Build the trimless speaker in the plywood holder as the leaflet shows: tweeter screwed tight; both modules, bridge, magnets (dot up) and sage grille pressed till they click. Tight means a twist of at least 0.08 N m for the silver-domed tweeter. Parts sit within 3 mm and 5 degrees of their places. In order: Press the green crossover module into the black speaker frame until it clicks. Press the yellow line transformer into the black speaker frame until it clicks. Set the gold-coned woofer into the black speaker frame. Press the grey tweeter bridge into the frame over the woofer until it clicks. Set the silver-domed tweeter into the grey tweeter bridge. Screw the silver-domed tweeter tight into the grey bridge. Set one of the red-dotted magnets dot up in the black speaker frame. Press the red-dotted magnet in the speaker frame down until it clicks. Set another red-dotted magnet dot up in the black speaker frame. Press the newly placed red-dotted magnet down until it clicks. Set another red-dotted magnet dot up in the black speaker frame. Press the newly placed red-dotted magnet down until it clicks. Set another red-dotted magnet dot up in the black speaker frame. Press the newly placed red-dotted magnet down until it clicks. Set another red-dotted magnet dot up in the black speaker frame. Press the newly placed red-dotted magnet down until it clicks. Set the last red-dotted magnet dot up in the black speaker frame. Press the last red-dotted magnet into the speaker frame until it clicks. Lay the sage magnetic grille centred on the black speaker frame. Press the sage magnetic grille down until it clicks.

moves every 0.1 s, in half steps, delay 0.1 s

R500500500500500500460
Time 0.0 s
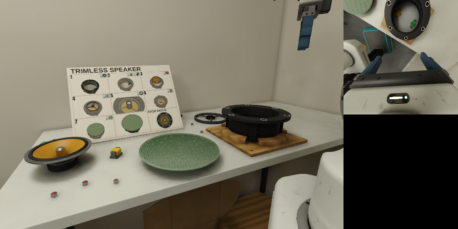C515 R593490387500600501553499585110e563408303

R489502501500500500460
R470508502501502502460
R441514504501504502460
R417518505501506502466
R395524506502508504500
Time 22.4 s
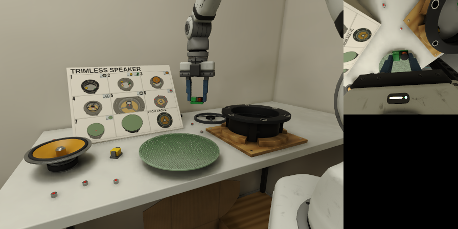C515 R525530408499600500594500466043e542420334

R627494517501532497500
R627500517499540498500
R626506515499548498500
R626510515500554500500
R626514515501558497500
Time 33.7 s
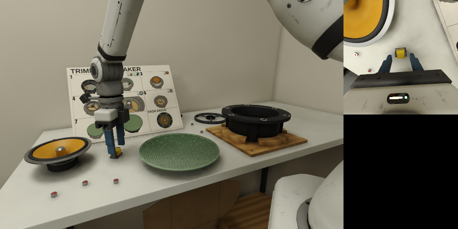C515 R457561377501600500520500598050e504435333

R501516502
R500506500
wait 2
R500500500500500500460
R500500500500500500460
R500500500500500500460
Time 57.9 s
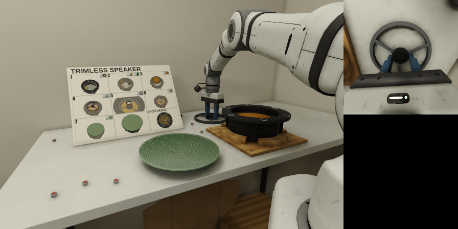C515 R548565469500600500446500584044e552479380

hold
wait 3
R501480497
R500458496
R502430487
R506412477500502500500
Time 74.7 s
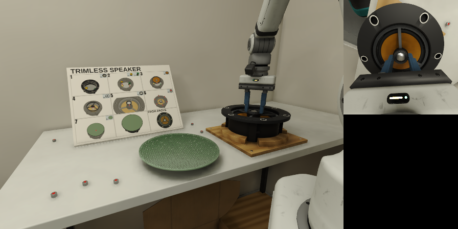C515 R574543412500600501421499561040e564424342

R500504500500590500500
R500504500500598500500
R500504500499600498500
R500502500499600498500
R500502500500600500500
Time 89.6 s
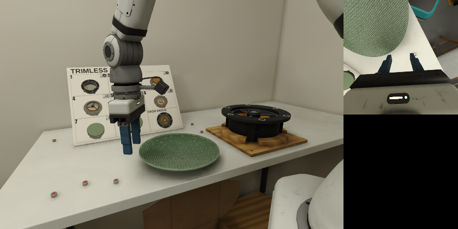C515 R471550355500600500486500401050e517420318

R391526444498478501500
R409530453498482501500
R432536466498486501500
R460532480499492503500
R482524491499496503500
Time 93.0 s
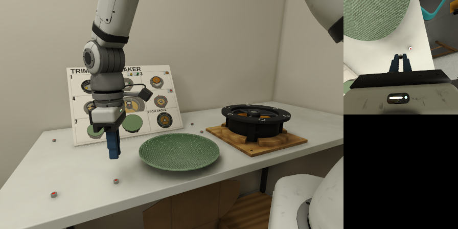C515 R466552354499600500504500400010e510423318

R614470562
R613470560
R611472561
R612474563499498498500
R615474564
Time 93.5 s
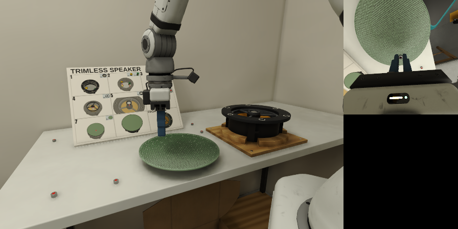C515 R495545370499600500504500400010e528417321

R615472564
R614472562
R612472563
R613474565
R613474565
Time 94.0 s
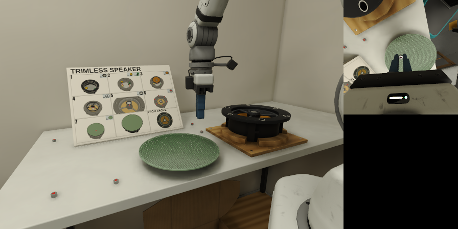C515 R524538386499600499505499400010e542415323

R610476562
R601478558
R584484548
R564490536
R538500521
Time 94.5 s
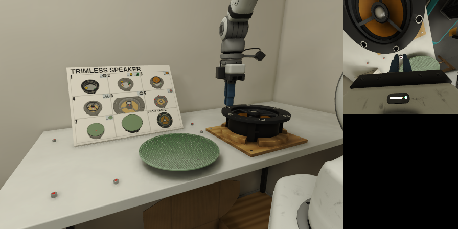C515 R549533400499600499505499400010e552416328

R516506509
hold
hold
hold
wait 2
R495510503
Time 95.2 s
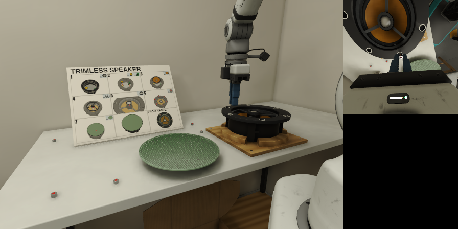C515 R552533402500600500505500400010e554417330

R491518505
R488528504
R492532502
R496526500
R498516501
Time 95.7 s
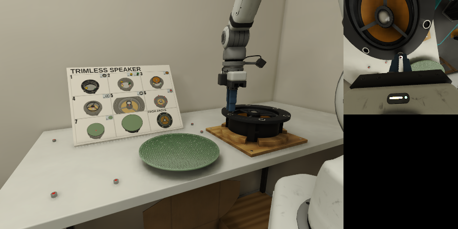C515 R550539403500600500505500400010e553419334

R500510500
R500510500
R500508500
R500506500
hold
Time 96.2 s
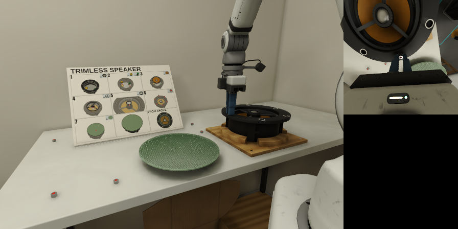C515 R550542403500600500505500400010e553420336

hold
R500502500500500500518
hold
hold
hold
hold
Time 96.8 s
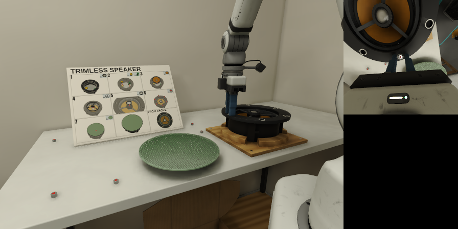C515 R550542403500600500505500400025e553420336

hold
R500500500
R500494496
R499486489
R500486479
R501494477
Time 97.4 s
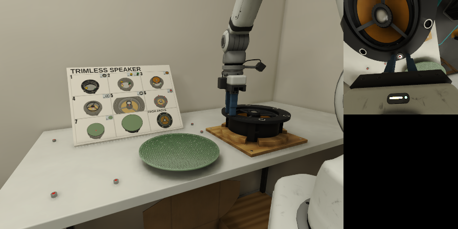C515 R550541402500600500505500400028e553419334

R502506483
R501512493
R500512500
R500510500
hold
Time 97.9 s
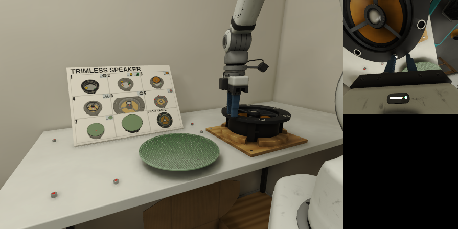C515 R550542399500600500505500400028e553418333

hold
R500486500
R494468497
R468460483
R438468465
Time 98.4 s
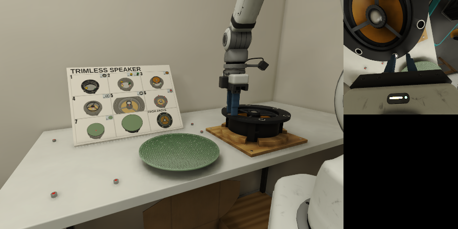C515 R550539399500600500505500400028e553417331

R410488450500498500500
R395506442
R388518437500496500500
R385522436
R385522436
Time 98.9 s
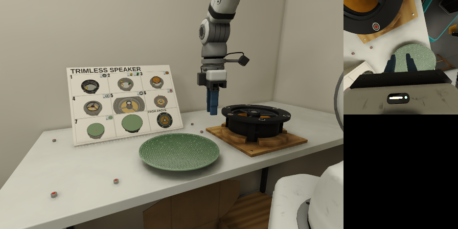C515 R528537386500600500506500400028e545414322

R386522438499498503500
R388522437499496503500
R388522437
R385522436
R383524437498498501500
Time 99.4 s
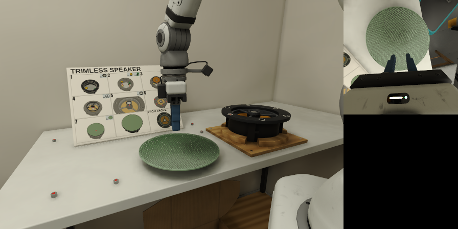C515 R499543370500600500509500400028e532415318

R383524437500496500500
R386524438
R386522438499498503500
R386522438499498503500
R383524437
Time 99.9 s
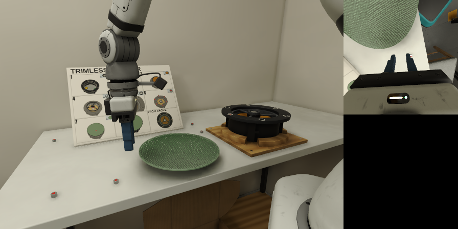C515 R469548353501600500511500401028e516419316

R385524436501498502500
R390526441498496501500
R400526447
R419532459499498503500
R446534470
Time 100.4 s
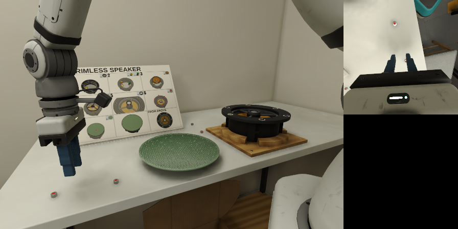C515 R441554338501600500513500401028e498428311

R474528484
R491518496
R498508501500500500500
hold
hold
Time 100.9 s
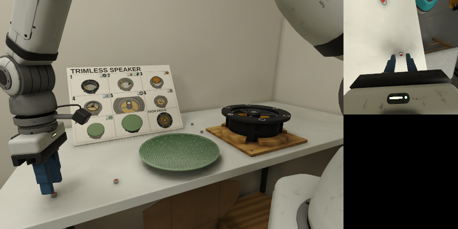C515 R434560334500600500513500401028e492433310

hold
hold
R500512500
R499524498
R499526498
R499516498
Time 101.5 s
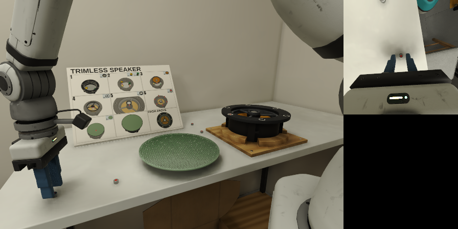C515 R434564334500600500513500401028e490435310

R500506500
hold
hold
R502500499
R502500499500500500472
hold
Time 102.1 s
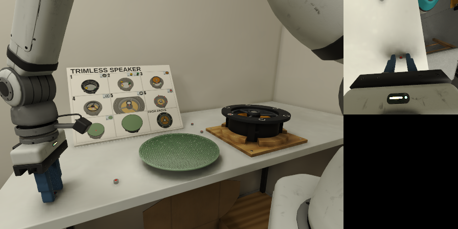C515 R434565333500600500513500401028e489436311

hold
hold
hold
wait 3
R503482501
R509464504
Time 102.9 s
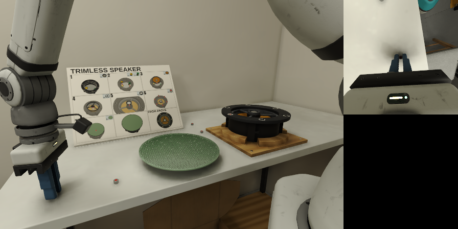C515 R434565333500600500513500401010e489436311

R535452515
R566456526
R592462537
R609468544
R619474546
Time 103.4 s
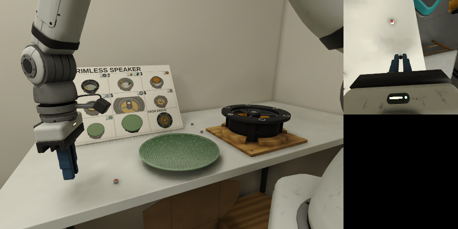C515 R446555338499600500513500401010e500427311

R621476545
R621478545
R619478546
R620478547
R620476547
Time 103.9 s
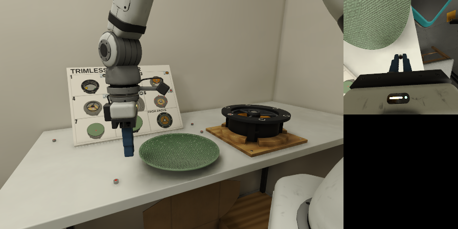C515 R476549350499600500513500401010e520417314

R621476545
R621476545
R619476546
R620478547499500498500
R622478546
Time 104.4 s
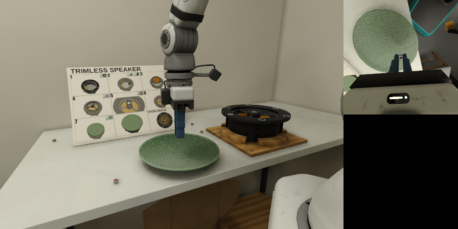C515 R507543362499600500513500401010e537412313

R622476546
R622476546
R620478547
R620478547
R620478547
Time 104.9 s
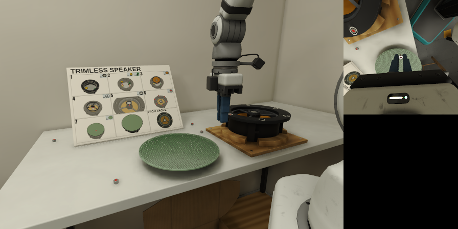C515 R538538374499600500513500401010e550410313

R616478545
R609480544
R591486536
R570494529500502500500
R541502517
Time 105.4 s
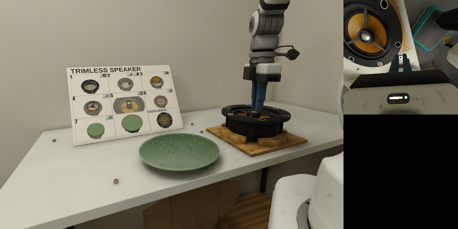C515 R566532384499600500513500401010e559411317

R518506509
hold
hold
hold
hold
hold
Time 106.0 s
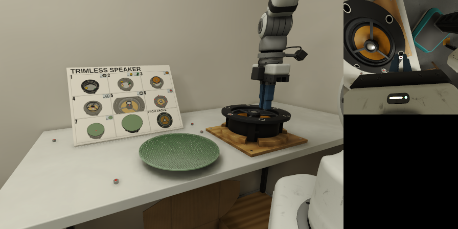C515 R571533387499600500512500401010e561412319

R496510500
R493520499
R491530500
R493530499
R497524499
R499516498
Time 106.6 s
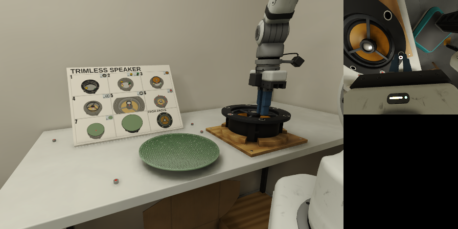C515 R570538387499600500512500401010e561414323

R500512500
R500510500
R500508500
R500510500
hold
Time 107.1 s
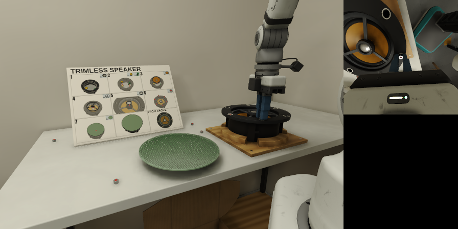C515 R569541387499600500512500401010e561414325

hold
R500496500
R501482502
R507468501
R512460501
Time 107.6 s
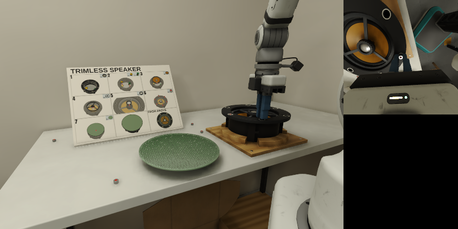C515 R570540387499600500512500401010e561414324

R510470502
R505484502
R503494501
hold
hold
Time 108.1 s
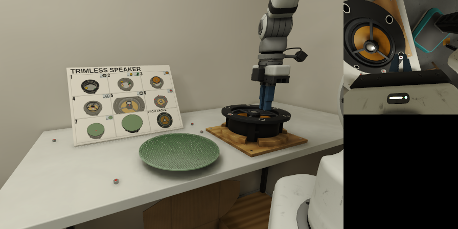C515 R571534387499600500512500401010e561412320

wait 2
R495508498
R492518497
R490530498
R493532499
R496526500
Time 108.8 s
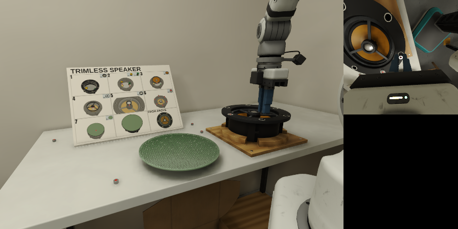C515 R570537387499600500512500401010e561413322

R500516500
R499508498
R499506498
R500506500
R500506500
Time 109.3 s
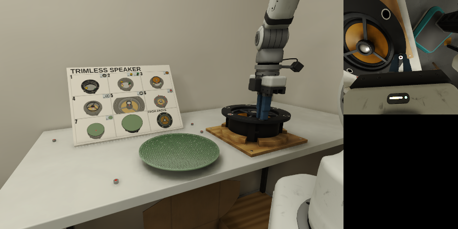C515 R570541386499600500512500401010e561414325

R501506502
hold
hold
R500500500
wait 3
R500500500500500500518
hold
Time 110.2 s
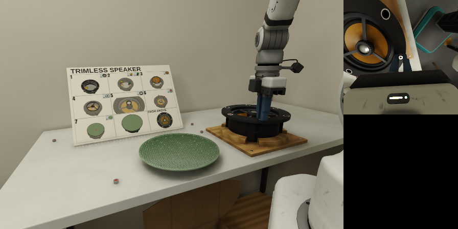C515 R570542386499600500512500401010e561415325

hold
hold
hold
hold
R499498498
R502490495
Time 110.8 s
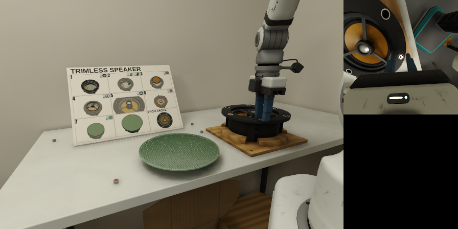C515 R570542386499600500512500401028e561415325

R502486487
R502488478
R501498477
R501508484
R500514496
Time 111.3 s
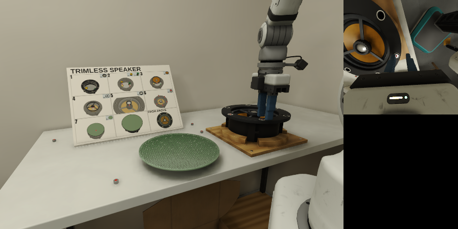C515 R570540383499600500512500401028e561413321

R500512500
R500508500
hold
R500504500
hold
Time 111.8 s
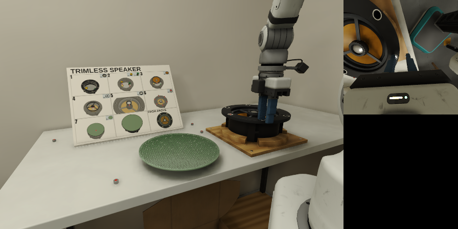C515 R570542382499600500512500401028e561413322

hold
R500502500
R500486500
R495470498
R469462489
R440468480
R411488468
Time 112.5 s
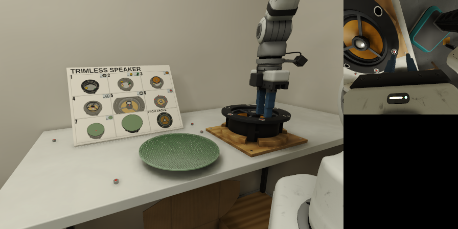C515 R566536381499600500512500401028e560412318

R394508461500502500500
R385520459
R384524460500502500500
R384526460
R384526460501502502500
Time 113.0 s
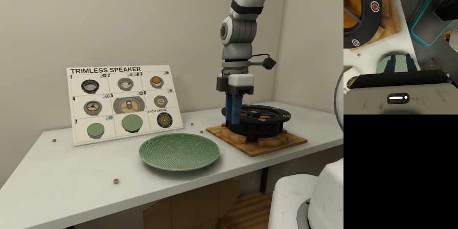C515 R539539371501600500511500401028e551410312

R384526460499502503500
R384526460499502503500
R384526460498502501500
R384526460
R384526460501502502500
